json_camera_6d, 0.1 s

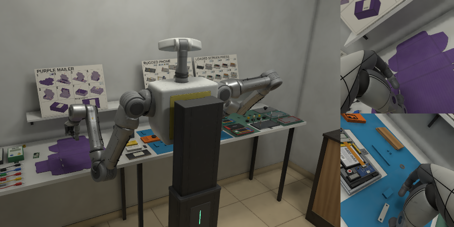R 318 117 2084, -2 94 35, -74 -25 63, 28, tips 15 20 122, 16 82 124, 7 47 80, -11 43 72. L -546 146 1674, -2 94 35, 65 28 -70, 4, tips 17 -36 122, 19 -66 124, 7 -47 81, -11 -43 71. Base. Camera 896, 2 -93 -35
{"right": {"position": [0.318, 0.117, 2.084], "rotation": [-0.675, 0.246, -0.696, -0.737, -0.249, 0.628], "gripper": 0.028, "thumb": [0.015, 0.020, 0.122], "index": [0.016, 0.082, 0.124], "middle": [0.007, 0.047, 0.080], "ring": [-0.011, 0.043, 0.072]}, "left": {"position": [-0.546, 0.146, 1.674], "rotation": [0.757, -0.214, 0.617, 0.653, 0.280, -0.704], "gripper": 0.004, "thumb": [0.017, -0.036, 0.122], "index": [0.019, -0.066, 0.124], "middle": [0.007, -0.047, 0.081], "ring": [-0.011, -0.043, 0.071]}, "base": [0.000, 0.000, 0.000]}

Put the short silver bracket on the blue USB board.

{"right": {"position": [0.318, 0.117, 2.085], "rotation": [-0.694, 0.238, -0.679, -0.719, -0.259, 0.644], "gripper": 0.027, "thumb": [0.015, 0.021, 0.122], "index": [0.016, 0.080, 0.124], "middle": [0.007, 0.047, 0.080], "ring": [-0.011, 0.043, 0.071]}, "left": {"position": [-0.546, 0.146, 1.674], "rotation": [0.757, -0.214, 0.617, 0.653, 0.280, -0.704], "gripper": 0.004, "thumb": [0.017, -0.036, 0.122], "index": [0.019, -0.066, 0.123], "middle": [0.007, -0.046, 0.080], "ring": [-0.011, -0.043, 0.072]}, "base": [0.000, 0.000, 0.000]}
